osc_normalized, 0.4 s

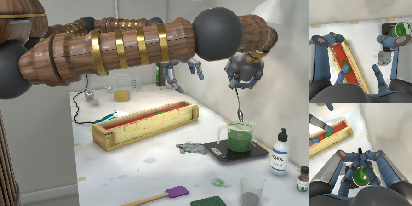R 869 90 277, 12 70 -70, 57 -63 -53, 5, tips 0 -13 176, 13 0 175, 1 12 175, -12 -1 175. L 735 284 259, 50 -3 -87, 56 -75 35, 133, tips 0 76 179, 76 0 179, 0 -77 179, -76 0 179. Camera 219 -895 572, 27 91 -31, 95 -30 -3

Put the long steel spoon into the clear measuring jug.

[0.003, -0.008, -0.162, 0.000, 0.000, 0.000, 1.00, 0.000, 0.000, 0.000, 0.000, 0.000, 0.000, 0.000, 0.000, 0.000, 0.000, 0.000, 0.000, 0.000, 0.000, 0.000, 0.000, 0.000, 0.000, -0.36, 0.000, 0.000, 0.000, 0.000, 0.000, 0.000, 0.000, 0.000, 0.000, 0.000, 0.000, 0.000]
